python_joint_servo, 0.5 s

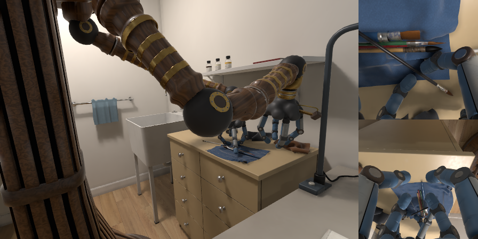R joints 61 35 -64 94 45 -101 -122, 675 -365 254, 9 21 -97, -70 71 9, 44, tips 0 -32 179, 32 0 179, 0 31 179, -32 0 179. L joints 4 64 -97 59 70 -71 19, 715 -91 154, 0 0 -100, -76 65 0, 17, tips 0 19 163, 146 0 158, 0 -18 163, -145 0 157. Torso joints 463. Base. Camera 0 -781 494, 48 86 -18, 86 -50 -7
right.servo_j([1.070, 0.619, -1.112, 1.646, 0.777, -1.764, -2.134])
right.gripper.move(0.044)
right.move_thumb(0.000, -0.032, 0.179)
right.move_index(0.032, 0.000, 0.179)
right.move_middle(0.000, 0.031, 0.179)
right.move_ring(-0.032, 0.000, 0.179)
left.servo_j([0.066, 1.115, -1.692, 1.027, 1.219, -1.237, 0.338])
left.gripper.move(0.017)
left.move_thumb(0.000, 0.019, 0.163)
left.move_index(0.146, 0.000, 0.158)
left.move_middle(0.000, -0.018, 0.163)
left.move_ring(-0.145, 0.000, 0.157)
torso.move(0.463)
base.move(0.000, 0.000, 0.000)

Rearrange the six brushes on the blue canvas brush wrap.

right.move_index(0.031, 0.000, 0.179)
left.servo_j([0.063, 1.114, -1.691, 1.028, 1.217, -1.240, 0.349])
left.gripper.move(0.012)
left.move_thumb(0.000, 0.015, 0.163)
left.move_index(0.145, 0.000, 0.158)
left.move_middle(0.000, -0.015, 0.164)
left.move_ring(-0.145, 0.000, 0.158)
